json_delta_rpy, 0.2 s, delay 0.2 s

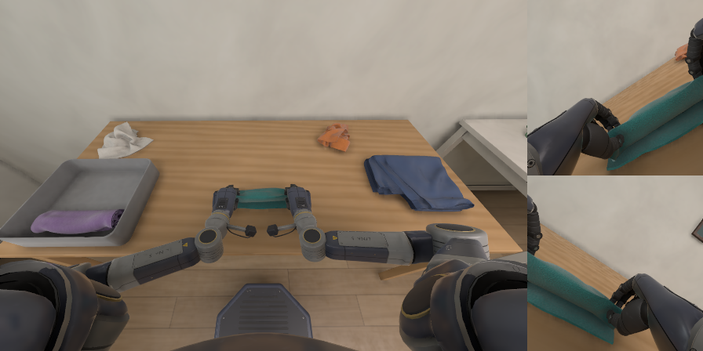R 457 -93 849, 54 10 -83, 84 -1 54, 8, tips 16 38 123, 21 60 126, 4 61 126, -13 55 122, -28 56 109. L 455 104 849, 54 -10 -83, -84 -1 -55, 7, tips 17 -38 123, 21 -60 126, 4 -60 126, -13 -54 122, -27 -55 110. Base. Head 0 52. Camera 108 0 1427, 62 0 -79, 0 -100 0

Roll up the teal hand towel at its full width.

{"right": {"position": {"x": -0.5, "y": 0.2, "z": -0.4}, "grip": 0.00}, "left": {"position": {"x": -0.7, "y": -0.1, "z": 0.1}, "grip": 0.01, "little": {"little_x": -0.2, "little_y": 0.9, "little_z": 0.0}}}
